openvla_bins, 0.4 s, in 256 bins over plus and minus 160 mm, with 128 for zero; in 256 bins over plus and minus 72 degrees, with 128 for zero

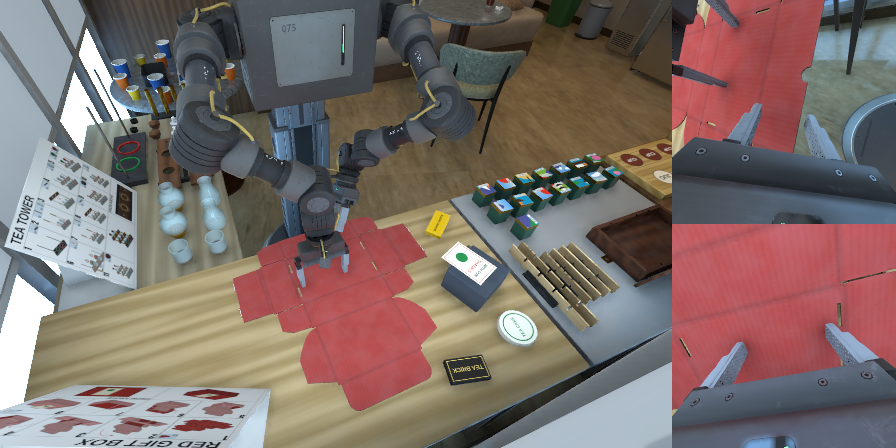R -32 134 916, 5 76 65, -92 29 -27, 109. L 0 4 1035, -23 96 14, -33 -21 92, 60. Base. Camera 787, 1 -67 -74

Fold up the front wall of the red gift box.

128 131 132 128 128 128 255 132 128 115 128 128 128 139 128 128 128
